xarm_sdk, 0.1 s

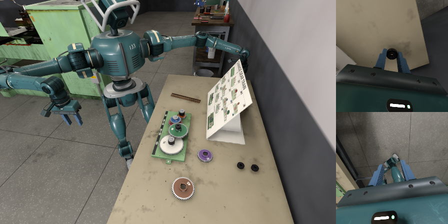R 311 -326 137, 0 2 -100, -52 -86 -1, 46. L 285 749 40, 0 0 -100, -19 98 0, 28. Base. Camera 1025 -161 687, -68 32 -66, 44 90 -3
right.set_servo_cartesian([310.7, -325.6, 136.6, -179.2, 0.5, -31.2])
right.set_gripper_position(358)
left.set_servo_cartesian([285.1, 749.2, 40.2, 180.0, -0.1, -168.8])
left.set_gripper_position(220)
base.move(0.0, 0.0, 0.0)

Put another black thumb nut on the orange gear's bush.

right.set_servo_cartesian([321.2, -297.0, 170.8, -171.8, 4.1, -28.0])
left.set_servo_cartesian([285.5, 749.0, 93.6, 180.0, -0.2, -168.8])
left.set_gripper_position(0)
base.move(0.0, 0.1, 0.0)
